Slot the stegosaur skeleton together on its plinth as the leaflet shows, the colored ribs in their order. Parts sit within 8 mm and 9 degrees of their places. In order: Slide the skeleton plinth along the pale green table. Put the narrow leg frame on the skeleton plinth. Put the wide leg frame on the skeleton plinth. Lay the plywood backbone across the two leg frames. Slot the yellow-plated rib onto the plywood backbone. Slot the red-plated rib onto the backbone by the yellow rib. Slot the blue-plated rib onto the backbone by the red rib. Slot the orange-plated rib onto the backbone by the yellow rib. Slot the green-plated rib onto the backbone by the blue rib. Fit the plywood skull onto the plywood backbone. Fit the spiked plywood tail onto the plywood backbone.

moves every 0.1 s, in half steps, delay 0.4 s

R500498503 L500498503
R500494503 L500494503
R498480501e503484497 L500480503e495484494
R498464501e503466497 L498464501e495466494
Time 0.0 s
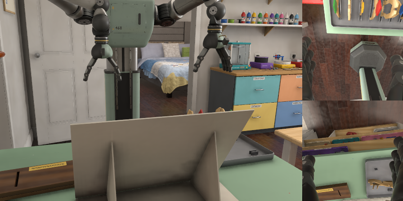C514 R447551543500600501597500526126t500425645i523574647m500574647r477574647e379451553 L566538534500600501403500474126t500576645i523426647m500426647r477426647e579445604

R500450503e502454499 L497450503e495456494
R498446504e501454502 L498444504e495456497
R500450503e501458502 L500448503e495458497
R500462503e503464497 L500460503e495466494
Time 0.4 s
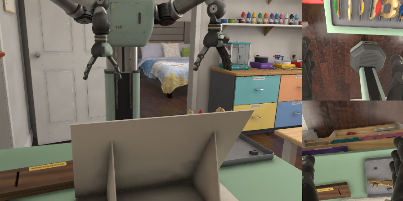C514 R447548543500600501597500526126t500425645i523574647m500574647r477574647e379450553 L566535533499600501404500474126t500576645i523426647m500426647r477426647e579444604

R498464501e503466497 L498466501e496468493
R498466501e505464496 L498466501e496466493
R500476503e506472495 L500476503e496474493
hold
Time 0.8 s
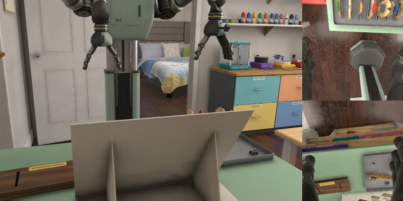C514 R447538544500600501597500526126t500425645i523574647m500574647r477574647e379440553 L566525534500600500403500474126t500576645i523426647m500426647r477426647e578433605

hold
hold
L498496501
R498498501
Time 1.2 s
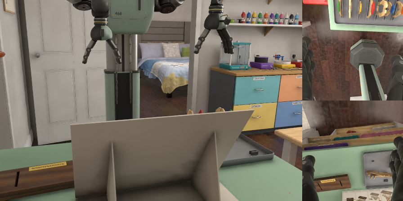C514 R447532544500600501597500526126t500425645i523574647m500574647r477574647e379432553 L566519534500600501403500474126t500576645i523426647m500426647r477426647e579426604

Rt500498499i500502499m500502499r500502499
Rt500492495i500508496m500508496r500508496
Rt500482489i500518490m500518490r500518490
Rt500477483i500524485m500524485r500524485
Rt500479483i500522485m500522485r500522485
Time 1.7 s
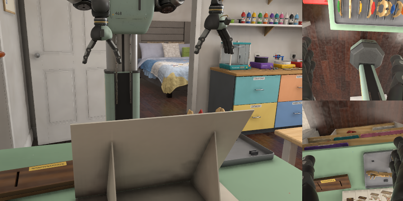C514 R447532543500600501597500526126t500425645i523574647m500574647r477574647e379432553 L566519533500600501404500474126t500576645i523426647m500426647r477426647e579426604

hold
hold
hold
hold
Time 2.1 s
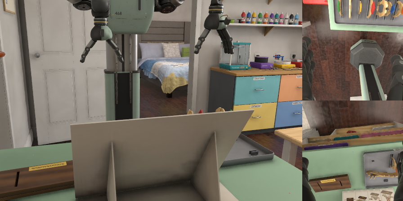C514 R447532543500600501597500526126t500412638i523588639m500588639r477588639e379432553 L566519533500600501404500474126t500576645i523426647m500426647r477426647e579426604

L501498520
L503498541
L508498566
L511498585
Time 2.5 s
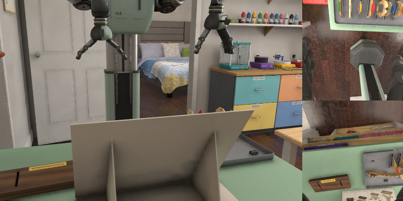C514 R447532543500600501597500526126t500399626i523602629m500602629r477602629e379432553 L566519533500600501403500474126t500576645i523426647m500426647r477426647e579426604

L514498601
L515498605
L514500608
L513500606e541512580
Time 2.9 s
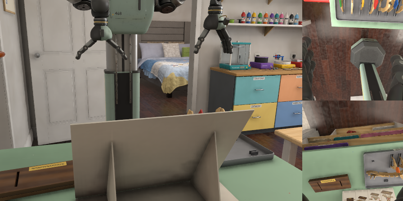C514 R447532543500600501597500526126t500398625i523602629m500602629r477602629e379432553 L566519541500600500404500474126t500576645i523426647m500426647r477426647e584425610

L512498599e534512578
L509498586
L505500566
L503498544
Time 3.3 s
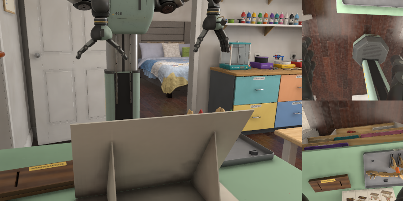C514 R447532544500600501597500526126t500398625i523602629m500602629r477602629e379432553 L569519563500600500403500474126t500576645i523426647m500426647r477426647e596427629

L501498523
hold
hold
hold
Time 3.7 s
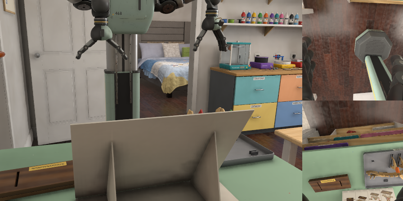C514 R447532544500600501597500526126t500398625i523602629m500602629r477602629e379432553 L572519581500600500403500474126t500576645i523426647m500426647r477426647e603431645

hold
hold
L498496504
L497496505
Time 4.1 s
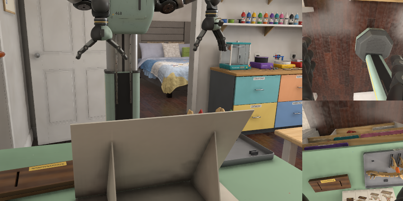C514 R447532543500600501597500526126t500398625i523602629m500602629r477602629e379432553 L572519584500600500403500474126t500576645i523426647m500426647r477426647e604432648

hold
hold
hold
B502500502
B508500509
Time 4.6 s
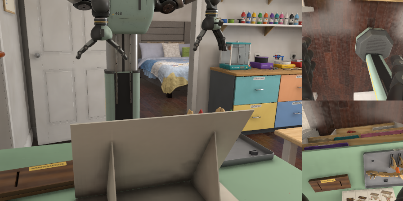C514 R447532543500600501597500526126t500398625i523602629m500602629r477602629e379432553 L572519584500600501403500474126t500576645i523426647m500426647r477426647e604432648

B517501519
B525502529
B533503538
B540504546
B547504553
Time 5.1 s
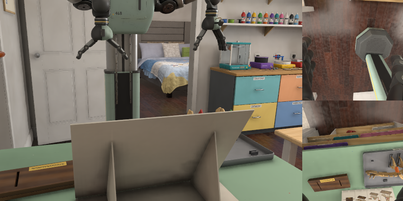C514 R448532543500600501596500527126t500398625i523602629m500602629r477602629e381432551 L573519585500600500404500473126t500576645i523426647m500426647r477426647e604432648

B549505556
B553506561
B554506562
B553505561
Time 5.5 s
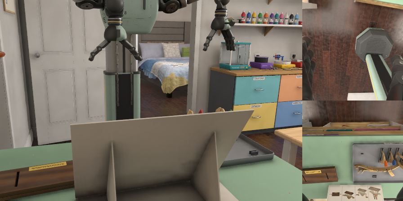C514 R467532528500600501593500538126t500398625i523602629m500602629r477602629e399432530 L586519584500600500407500462126t500576645i523426647m500426647r477426647e610432651

B551505559
B547505554
B543504549
B537503542
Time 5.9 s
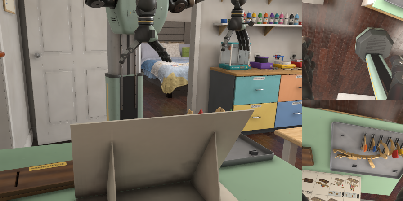C514 R499532511500600501585500553126t500398625i523602629m500602629r477602629e432432500 L607519587499600500416500446126t500576645i523426647m500426647r477426647e619432657

B530502534
B522502525
B512501515
hold
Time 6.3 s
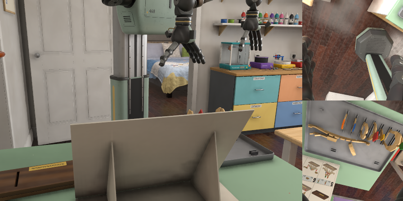C514 R533532500499600501575500567126t500398625i523602629m500602629r477602629e468432479 L626519593499600500426500433126t500576645i523426647m500426647r477426647e625432665

hold
hold
hold
hold
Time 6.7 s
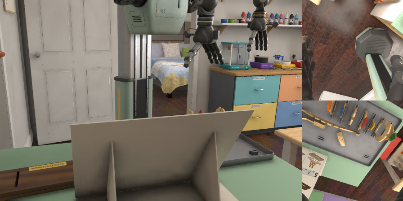C514 R549532497499600501569500572126t500398625i523602629m500602629r477602629e486432471 L635519597499600500431499428126t500576645i523426647m500426647r477426647e628432669

hold
hold
hold
hold
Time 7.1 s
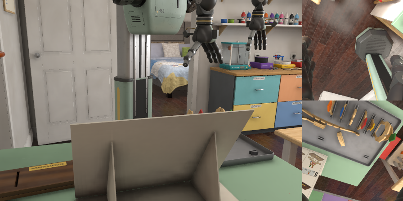C514 R548532498500600500569500572126t500398625i523602629m500602629r477602629e486432471 L633519598500600500431500427126t500576645i523426647m500426647r477426647e628432669

hold
R488502495500504500500t500502502i500497502m500497502r500497502
R477508488500510500500t500505505i500493504m500493504r500493504
R462512480500520500500t500509508i500494504m500494504r500494504
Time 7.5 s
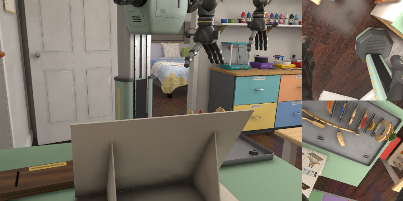C514 R549532498499600501569500572126t500398625i523602629m500602629r477602629e486432470 L634519598499600500431500427126t500576645i523426647m500426647r477426647e628432669

R450514474500528500500t500504504i500494503m500494503r500494503
R436518467500532500500t500504504i500494503m500494503r500494503
R428522464500534500500t500504503i500495503m500495503r500495503
R421524459500538500500i500499501m500499501r500499501e418522495
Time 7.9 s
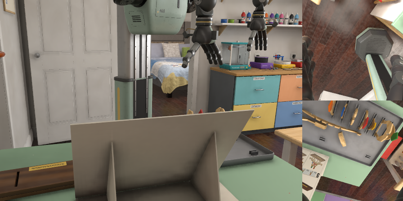C514 R546533496499600501571500570126t500399626i523599631m500599631r477599631e484433470 L634519598499600500431500427126t500576645i523426647m500426647r477426647e628432669

R420526457500538500500t500501501i500499501m500499501r500499501
R419526456499536498500t500501501
R417528457500536500500t500506504i500496503m500496503r500496503
R412530454498538501500t500501500i500499500m500499500r500499500
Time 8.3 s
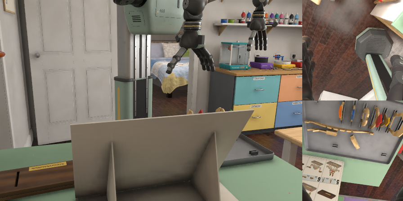C514 R534537489499600501586500552126t500405632i523592635m500592635r477592635e470438467 L634519598499600500431500427126t500576645i523426647m500426647r477426647e628432669

R411530452498538501500t500501501
R412530454500536500500i500501499m500501499r500501499
R412530454500536500500t500499500
R412530454498536501500
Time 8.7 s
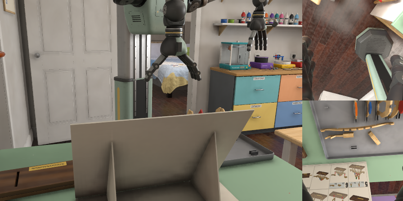C514 R517543480500600501597500526126t500407633i523591636m500591636r477591636e450444468 L634519598499600500431500427126t500576645i523426647m500426647r477426647e628432669

R413532455498536501500
R412532454498538501500
R411532452498538501500
R411532452498536501500
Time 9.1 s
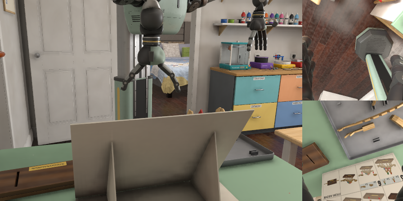C514 R498550469500600501600500498126t500408634i523590636m500590636r477590636e430453475 L634519597499600500431500427126t500576645i523426647m500426647r477426647e628432668

R412534454500536500500
R416534455499536498500
R414534457498536501500
R416534458498536501500
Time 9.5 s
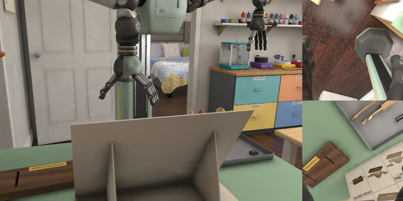C514 R479557458500600501595500470126t500408634i523591636m500591636r477591636e416459483 L634519597499600500431500427126t500576645i523426647m500426647r477426647e628432668

R417534460497536500500
R420536460497536500500
R420536460500538500500
R424536462500538500500
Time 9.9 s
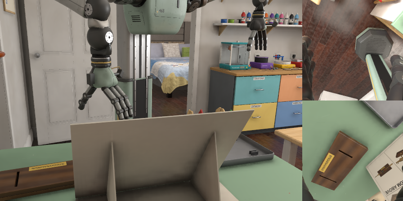C514 R461565448500600501584501446126t500408634i523591636m500591636r477591636e409462489 L634519597499600500431500427126t500576645i523426647m500426647r477426647e628432668

R424538465498538501500
R432536468497536500500
R436536473497534500500
R445536478498526501500
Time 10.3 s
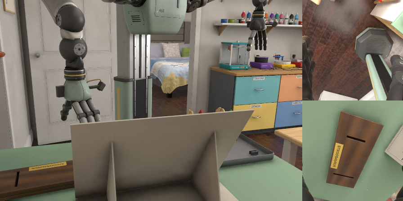C514 R443573438500600501566501425126t500408634i523591636m500591636r477591636e408462490 L634519597499600500431500427126t500576645i523426647m500426647r477426647e628432668

R459536482498516501500
R477532491e526514484
R492526499e515514490
R497514505500500500500
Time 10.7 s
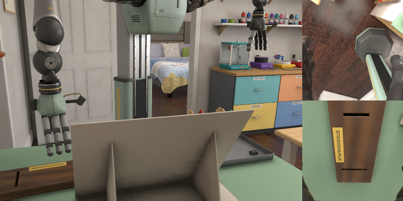C514 R428582430500600500543500410126t500408634i523591636m500591636r477591636e412462487 L634519597499600500431500427126t500576645i523426647m500426647r477426647e628432668

hold
hold
hold
hold
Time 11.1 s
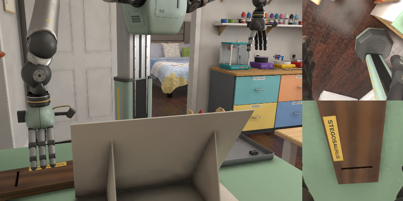C514 R422589428500600501536501407126t500408634i523591636m500591636r477591636e417465483 L634519597499600500431500427126t500576645i523426647m500426647r477426647e628432668

hold
hold
R501496502
hold
hold
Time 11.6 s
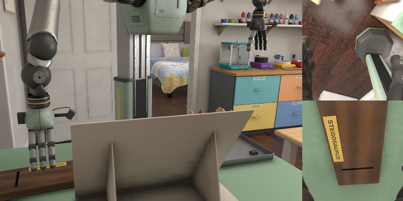C514 R422590428500600501536501407126t500408634i523591636m500591636r477591636e417465483 L634519597499600500431500427126t500576645i523426647m500426647r477426647e628432668

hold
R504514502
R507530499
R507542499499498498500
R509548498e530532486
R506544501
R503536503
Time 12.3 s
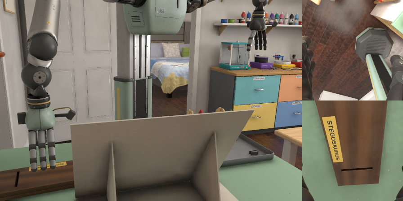C514 R423591428500600500536500407126t500408634i523591636m500591636r477591636e418465482 L634519597499600500431500427126t500576645i523426647m500426647r477426647e628432668

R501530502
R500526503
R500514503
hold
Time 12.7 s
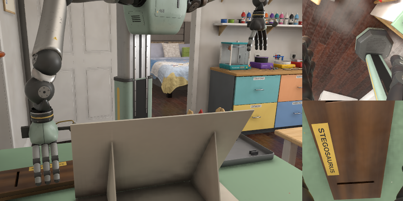C514 R424601427501600501537500407126t500408634i523591636m500591636r477591636e425471479 L634519597499600500431500427126t500576645i523426647m500426647r477426647e628432668

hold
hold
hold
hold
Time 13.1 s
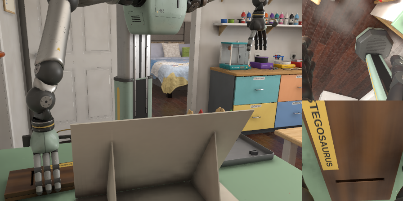C514 R424607427501600500537500407126t500408634i523591636m500591636r477591636e428475478 L634519597499600500431500427126t500576645i523426647m500426647r477426647e628432668

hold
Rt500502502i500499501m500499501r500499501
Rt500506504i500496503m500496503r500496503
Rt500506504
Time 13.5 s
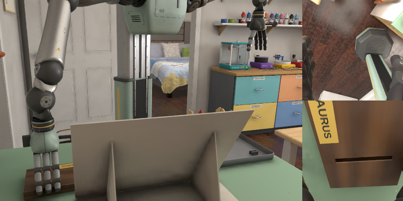C514 R424607427501600500537500407126t500408634i523591635m500591636r477591636e428475478 L634519597499600500431500427126t500576645i523426647m500426647r477426647e628432668

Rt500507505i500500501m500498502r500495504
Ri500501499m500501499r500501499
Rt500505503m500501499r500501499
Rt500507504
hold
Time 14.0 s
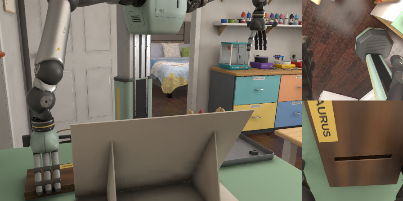C514 R425606427501600500537500407126t500412637i523589637m500589637r477589637e428475478 L634519597499600500431500427126t500576645i523426647m500426647r477426647e628432668

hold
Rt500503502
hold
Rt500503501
